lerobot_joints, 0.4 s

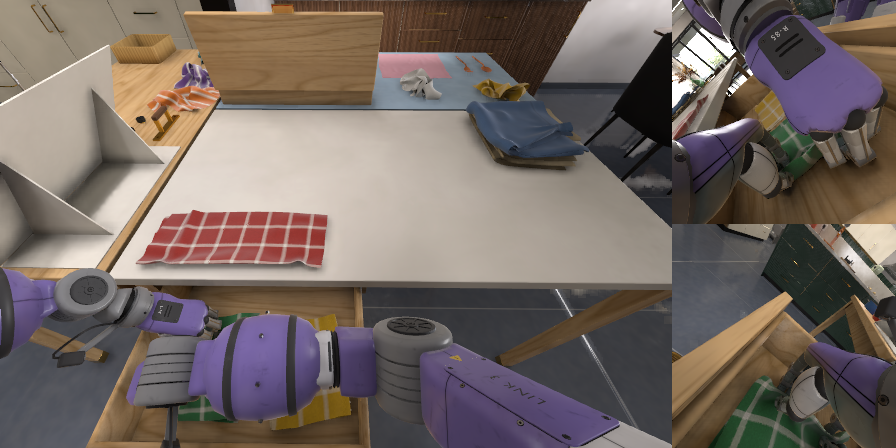R joints 67 -13 -92 83 29 -63 4, 253 282 692, 11 -9 -99, 0 100 -9, 1, tips 16 41 123, 21 56 125, 4 58 124, -13 54 122. L joints 98 76 -114 105 117 -31 -92, 352 281 691, 10 4 -99, -1 100 4, 2, tips 16 -41 123, 22 -58 125, 3 -58 125, -13 -53 122. Torso joints 378. Base. Head 0 50. Camera 179 0 1252, 64 0 -77, 0 -100 0
{"right_j1.pos": 67.0, "right_j2.pos": -13.2, "right_j3.pos": -91.6, "right_j4.pos": 82.5, "right_j5.pos": 28.9, "right_j6.pos": -62.5, "right_j7.pos": 3.9, "right_grip.pos": 1, "right_thumb_x.pos": 15.7, "right_thumb_y.pos": 41.1, "right_thumb_z.pos": 122.7, "right_index_x.pos": 20.7, "right_index_y.pos": 56.4, "right_index_z.pos": 124.9, "right_middle_x.pos": 4.4, "right_middle_y.pos": 57.8, "right_middle_z.pos": 124.2, "right_ring_x.pos": -12.9, "right_ring_y.pos": 53.9, "right_ring_z.pos": 121.9, "left_j1.pos": 97.7, "left_j2.pos": 75.6, "left_j3.pos": -113.6, "left_j4.pos": 105.2, "left_j5.pos": 117.2, "left_j6.pos": -30.8, "left_j7.pos": -91.7, "left_grip.pos": 2, "left_thumb_x.pos": 16.0, "left_thumb_y.pos": -40.8, "left_thumb_z.pos": 122.7, "left_index_x.pos": 21.6, "left_index_y.pos": -57.7, "left_index_z.pos": 125.2, "left_middle_x.pos": 3.4, "left_middle_y.pos": -58.0, "left_middle_z.pos": 125.0, "left_ring_x.pos": -12.9, "left_ring_y.pos": -52.9, "left_ring_z.pos": 122.1, "t1.pos": 377.7, "forward.pos": 0.0, "left.pos": 0.0, "turn_left.pos": 0.0, "pan.pos": -0.1, "tilt.pos": 50.0}

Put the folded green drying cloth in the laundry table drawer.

{"right_j1.pos": 66.6, "right_j2.pos": -12.8, "right_j3.pos": -91.4, "right_j4.pos": 82.7, "right_j5.pos": 28.4, "right_j6.pos": -61.1, "right_j7.pos": 3.8, "right_grip.pos": 14, "right_thumb_x.pos": 15.0, "right_thumb_y.pos": 30.8, "right_thumb_z.pos": 124.4, "right_index_x.pos": 20.8, "right_index_y.pos": 61.9, "right_index_z.pos": 125.0, "right_middle_x.pos": 4.4, "right_middle_y.pos": 61.8, "right_middle_z.pos": 125.1, "right_ring_x.pos": -12.9, "right_ring_y.pos": 62.4, "right_ring_z.pos": 121.9, "left_j1.pos": 98.2, "left_j2.pos": 75.6, "left_j3.pos": -114.0, "left_j4.pos": 105.5, "left_j5.pos": 115.6, "left_j6.pos": -30.8, "left_j7.pos": -90.1, "left_grip.pos": 15, "left_thumb_x.pos": 14.7, "left_thumb_y.pos": -30.3, "left_thumb_z.pos": 124.3, "left_index_x.pos": 21.0, "left_index_y.pos": -62.6, "left_index_z.pos": 125.3, "left_middle_x.pos": 4.1, "left_middle_y.pos": -62.4, "left_middle_z.pos": 125.2, "left_ring_x.pos": -12.9, "left_ring_y.pos": -62.3, "left_ring_z.pos": 121.9, "t1.pos": 377.8, "forward.pos": 0.0, "left.pos": -0.2, "turn_left.pos": 0.0, "pan.pos": 0.0, "tilt.pos": 49.8}
